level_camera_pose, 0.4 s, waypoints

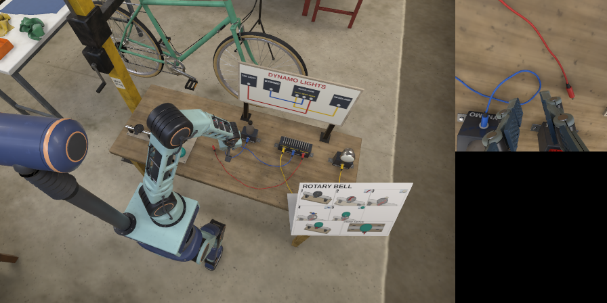R -37 1107 616, -4 95 30, -98 1 -18, 28. Base. Camera 2066, -4 88 47, 100 4 0
R491777404496595530402501482028 B500500500

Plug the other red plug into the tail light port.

R472785410491595529404500472029
